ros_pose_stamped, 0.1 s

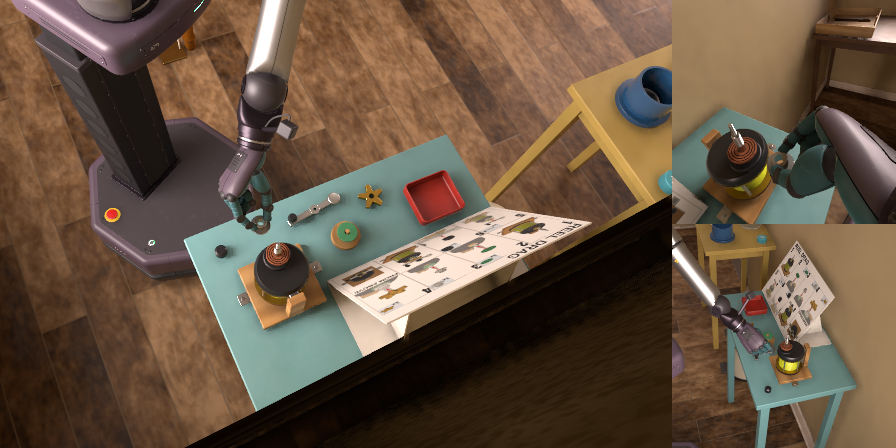R 464 -143 953, 61 -20 -77, -31 -95 0, 6, tips 15 33 124, 15 62 125, 7 45 63, -10 43 56, -22 42 51. Base. Camera 686 -430 1891, -10 36 -93, 83 55 12
pose: {position: {x: 0.4643, y: -0.1430, z: 0.9534}, orientation: {x: 0.929, y: -0.146, z: 0.335, w: 0.055}}
gripper: {position: 0.0058}
thumb: {thumb_x: 0.0147, thumb_y: 0.0326, thumb_z: 0.1237}
index: {index_x: 0.0153, index_y: 0.0621, index_z: 0.1248}
middle: {middle_x: 0.0068, middle_y: 0.0447, middle_z: 0.0629}
ring: {ring_x: -0.0098, ring_y: 0.0427, ring_z: 0.0557}
little: {little_x: -0.0219, little_y: 0.0416, little_z: 0.0511}
base: {forward: 0.0000, left: 0.0000, turn_left: 0.000}

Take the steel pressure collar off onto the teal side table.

pose: {position: {x: 0.4557, y: -0.1337, z: 0.8859}, orientation: {x: 0.930, y: -0.130, z: 0.340, w: 0.048}}
gripper: {position: 0.0000}
thumb: {thumb_x: 0.0168, thumb_y: 0.0524, thumb_z: 0.1167}
index: {index_x: 0.0182, index_y: 0.0433, index_z: 0.1177}
middle: {middle_x: 0.0068, middle_y: 0.0448, middle_z: 0.0629}
ring: {ring_x: -0.0107, ring_y: 0.0426, ring_z: 0.0556}
little: {little_x: -0.0214, little_y: 0.0410, little_z: 0.0512}
base: {forward: 0.0002, left: 0.0000, turn_left: 0.000}
